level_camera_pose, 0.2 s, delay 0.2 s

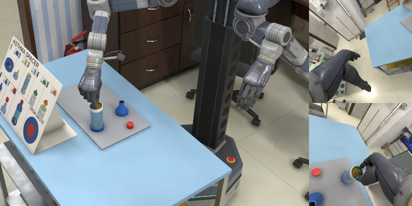R -189 1117 1390, 3 100 -4, -22 -3 -98, 6, tips 16 32 124, 16 60 126, 7 45 63, -10 42 56, -22 41 51. L 364 976 1276, 0 100 0, 61 0 79, 96, tips 15 12 123, 21 -106 124, 4 -106 125, -13 -107 122, -28 -104 102. Base. Camera 1251, 2 62 78, 100 -4 0
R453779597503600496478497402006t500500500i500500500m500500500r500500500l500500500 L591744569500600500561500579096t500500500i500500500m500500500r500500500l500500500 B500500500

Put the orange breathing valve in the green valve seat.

R453779597503600496478496402000t500504499i500496499 L588745569498600502561500579096
